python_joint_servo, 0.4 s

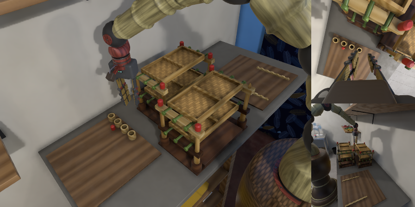R joints -16 19 27 76 -1 58 79, 646 171 223, -1 -1 -100, -89 -45 2, 32. Torso joints 242. Base. Camera 25 516 811, 60 -44 -67, -66 -74 -10
arm.servo_j([-0.273, 0.340, 0.464, 1.328, -0.009, 1.018, 1.382])
arm.gripper.move(0.032)
torso.move(0.242)
base.move(0.000, 0.000, 0.000)

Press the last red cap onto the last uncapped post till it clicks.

arm.servo_j([-0.303, 0.606, 0.420, 1.103, -0.009, 1.009, 1.535])
